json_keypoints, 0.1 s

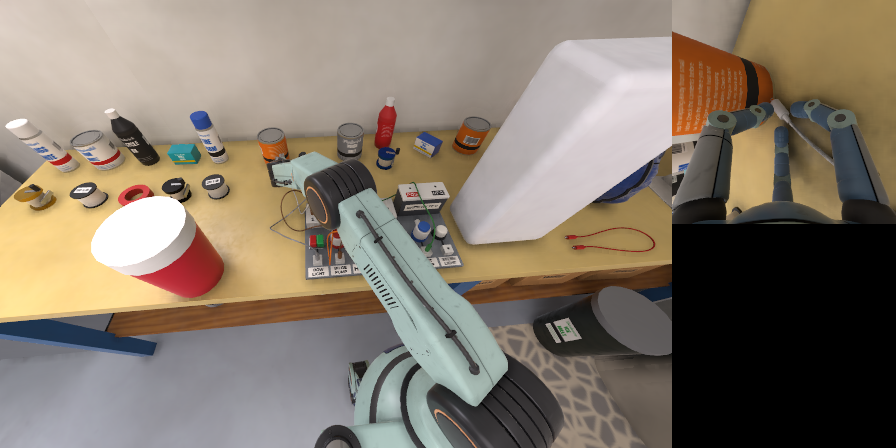R 767 350 17, 78 10 -61, -61 -8 -79, 25, tips 0 -22 147, 18 7 146, -19 7 145. Base. Head -5 55. Camera 39 203 639, 57 -5 -82, -9 -100 0
{"arm": {"points": [672.5, 338.4, 90.2, 780.4, 351.7, 34.6, 752.8, 348.2, -1.2], "thumb": [0.0, -22.2, 146.8], "index": [18.5, 6.6, 145.7], "middle": [-19.0, 6.9, 145.1]}, "base": [0.0, 0.0, 0.000], "head": [-0.086, 0.958]}

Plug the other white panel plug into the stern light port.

{"arm": {"points": [673.7, 338.3, 84.1, 783.0, 351.8, 30.1, 752.4, 347.8, -9.5], "thumb": [0.0, -22.1, 147.2], "index": [19.6, 13.9, 147.6], "middle": [-19.2, 14.0, 148.2]}, "base": [0.1, 0.2, 0.000]}
